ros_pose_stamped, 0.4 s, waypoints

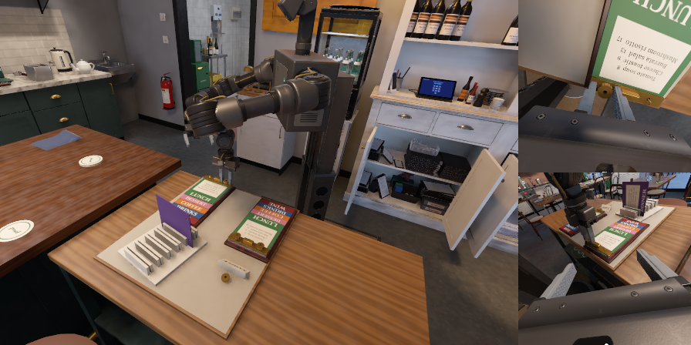R 505 -52 1004, -23 91 -36, 96 26 4, 110. L 385 147 912, 0 -1 -100, 87 -49 0, 30. Base. Camera 407 1100 1546, -15 -84 -52, -99 14 6
right_pose: {position: {x: 0.5055, y: -0.0525, z: 1.0038}, orientation: {x: -0.490, y: -0.662, z: -0.358, w: 0.440}}
right_gripper: {position: 0.1100}
left_pose: {position: {x: 0.3845, y: 0.1468, z: 0.9118}, orientation: {x: 0.862, y: 0.507, z: -0.003, w: 0.003}}
left_gripper: {position: 0.0297}
base: {forward: 0.0000, left: 0.0000, turn_left: 0.000}

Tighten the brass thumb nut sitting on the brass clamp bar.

right_pose: {position: {x: 0.5056, y: -0.0531, z: 1.0039}, orientation: {x: -0.490, y: -0.662, z: -0.358, w: 0.440}}
left_pose: {position: {x: 0.3850, y: 0.1460, z: 0.9116}, orientation: {x: 0.513, y: 0.858, z: -0.002, w: 0.003}}
